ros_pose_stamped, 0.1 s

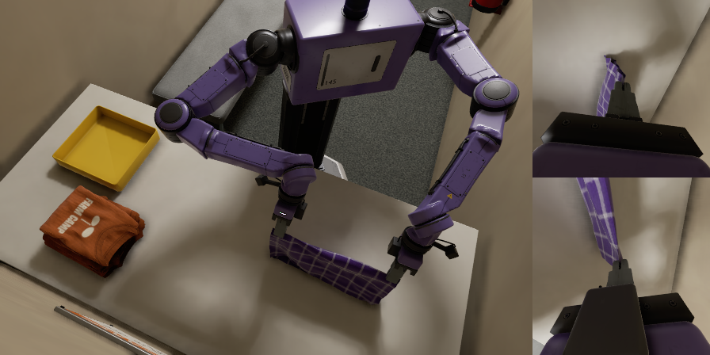R 478 -281 163, 34 -24 -91, 75 -52 41, 2. L 657 -24 164, 33 -24 -91, 75 -53 41, 2. Base. Camera 812 -414 1093, -47 12 -87, 21 98 2
right_pose: {position: {x: 0.4779, y: -0.2805, z: 0.1631}, orientation: {x: 0.868, y: 0.451, z: 0.097, w: 0.186}}
right_gripper: {position: 0.0021}
left_pose: {position: {x: 0.6567, y: -0.0243, z: 0.1640}, orientation: {x: 0.868, y: 0.451, z: 0.094, w: 0.185}}
left_gripper: {position: 0.0021}
base: {forward: 0.0000, left: 0.0000, turn_left: 0.000}

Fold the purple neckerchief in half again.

right_pose: {position: {x: 0.4608, y: -0.2683, z: 0.1509}, orientation: {x: 0.866, y: 0.451, z: 0.097, w: 0.192}}
right_gripper: {position: 0.0000}
left_pose: {position: {x: 0.6396, y: -0.0120, z: 0.1518}, orientation: {x: 0.866, y: 0.450, z: 0.098, w: 0.193}}
left_gripper: {position: 0.0000}
base: {forward: 0.0001, left: 0.0000, turn_left: 0.000}
